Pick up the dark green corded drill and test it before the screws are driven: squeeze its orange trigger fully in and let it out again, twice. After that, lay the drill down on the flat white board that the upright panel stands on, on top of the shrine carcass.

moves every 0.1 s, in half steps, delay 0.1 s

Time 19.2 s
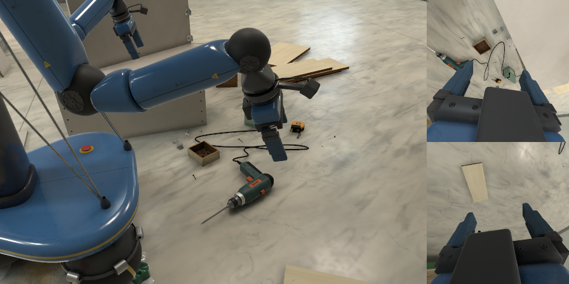C534 R536601401534592522514472595094e439566396 L424608575525596513499486599094e377571496

hold
R500500506502504499500 L506500500502504499500
R500502515504510499496 L515498500506510498500
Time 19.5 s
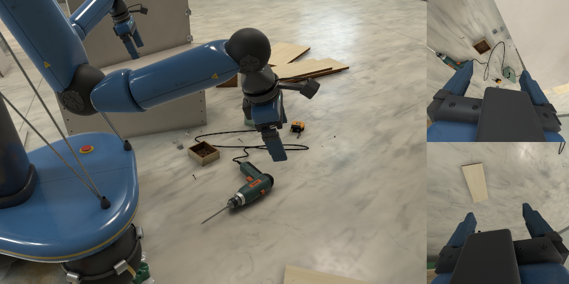C534 R536601401534591522514471595094e439566396 L424608575525596513500486599094e377571496

R496504530508522498500 L534498501512520499500
R496508549513536496494 L552496499520532498500
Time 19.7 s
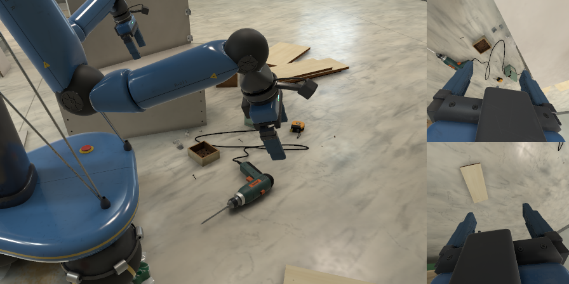C534 R536601403535591522519470593093e438566397 L426608575527595515505483598094e377571496

R492512565517548495500 L570494498528542496500
R488512574522556496500 L584490494532550495500
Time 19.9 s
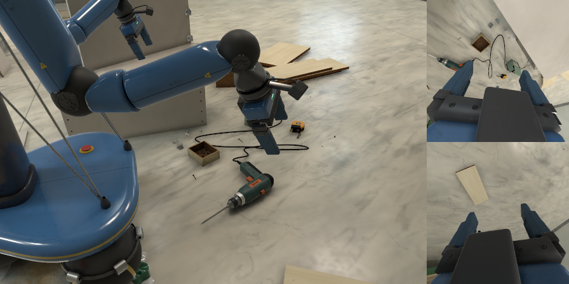C534 R535602409540589521533464587088e435568398 L433607575530593520518474595094e377571496

R485512577526558497500 L590490488532554495500
R484512575527558498496 L591488484534556496500
